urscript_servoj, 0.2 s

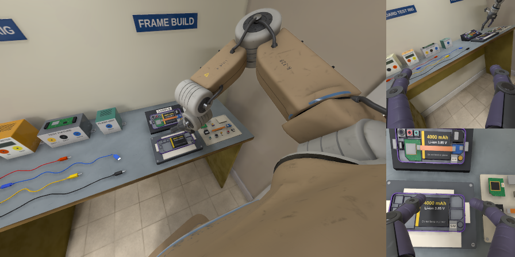R joints 114 26 -125 126 -72 -33 -67, 450 -271 902, 59 -16 -79, -26 -96 0, 71, tips 0 -50 146, 0 38 140. L joints 106 136 -114 94 -59 74 92, 171 484 980, 72 -70 -7, -69 -68 -25, 126, tips 0 75 146, 0 -74 147. Torso joints 460. Base. Head -37 45. Camera 87 -47 1331, 56 -42 -71, -60 -80 0
servoj([1.9849, 0.4576, -2.1878, 2.1934, -1.2632, -0.5834, -1.1669]) # right
rq_move(112) # right
set_thumb([0.000, -0.050, 0.146]) # right
set_index([0.000, 0.038, 0.140]) # right
servoj([1.8534, 2.3750, -1.9943, 1.6429, -1.0333, 1.2920, 1.6092]) # left
rq_move(0) # left
set_thumb([0.000, 0.075, 0.146]) # left
set_index([0.000, -0.074, 0.147]) # left
set_torso([0.460])
set_base([0.000, 0.000, 0.0000])
set_head([-0.6471, 0.7940])

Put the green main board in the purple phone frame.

servoj([1.9949, 0.5533, -2.1970, 2.1898, -1.2254, -0.6013, -1.2803]) # right
rq_move(145) # right
set_thumb([0.000, -0.042, 0.142]) # right
set_index([0.000, 0.028, 0.131]) # right
set_base([0.000, 0.000, 0.0003])
set_head([-0.6446, 0.7940])
